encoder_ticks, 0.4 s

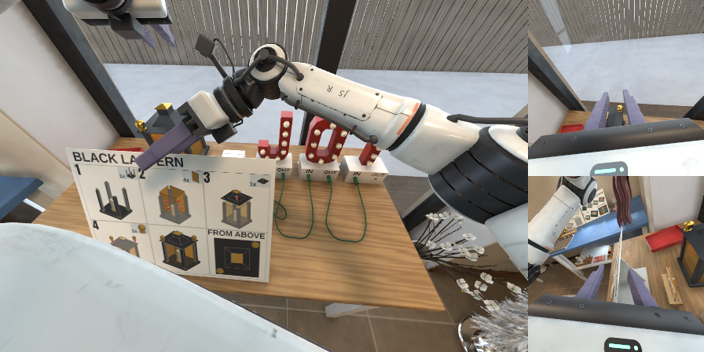R joints 91 -13 -82 65 -44 60 -25, 303 312 260, -51 70 -50, 83 25 -50, 56. L joints 121 72 -87 120 -124 96 -112, 518 429 399, 75 43 -50, 50 -87 0, 34. Torso joints 281. Base. Head 21 48. Camera 143 29 489, 62 24 -74, 37 -93 0
3078,1905,1117,2782,1549,2732,1768,56,3430,2863,1053,3418,638,3142,772,34,281,0,0,2048,2292,2595

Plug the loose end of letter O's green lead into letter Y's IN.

3132,1851,1163,2640,1577,2824,1747,56,3430,2863,1053,3418,638,3142,772,34,281,0,0,2048,2292,2595
